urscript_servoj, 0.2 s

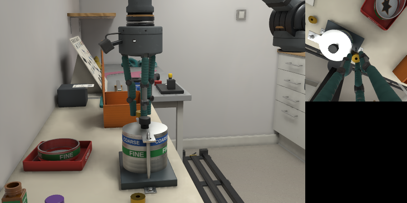R joints 47 -61 44 77 -19 69 105, 597 -11 122, 0 0 -100, 94 -35 0, 25. Torso joints 750. Camera 663 745 325, -12 -97 -23, -99 12 -1
servoj([0.8195, -1.0567, 0.7724, 1.3465, -0.3332, 1.2011, 1.8403])
rq_move(205)
set_torso([0.750])

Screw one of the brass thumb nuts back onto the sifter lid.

servoj([0.8499, -1.0859, 0.7860, 1.3198, -0.3281, 1.2126, 2.3281])
rq_move(224)
